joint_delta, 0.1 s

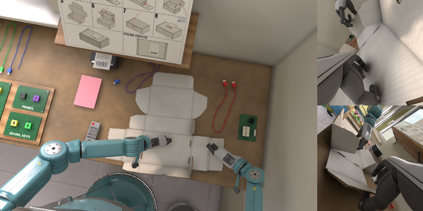R joints -3 64 -11 77 -47 51 68, 408 -439 53, 35 16 -92, 42 86 30, 28, tips 16 18 106, 16 77 107, 6 44 75. L joints 55 -9 -92 62 31 -40 10, 418 -182 -2, 21 6 -98, -28 96 0, 24, tips 14 -19 106, 17 -73 105, 6 -44 72. Torso joints 314. Base. Camera 292 -204 1286, 22 3 -98, 14 -99 0

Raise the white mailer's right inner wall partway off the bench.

R483530499552497470538499t499500500i500500500m500500500 L493497496484496510499503t502502501i499498502m500500499 B500500500
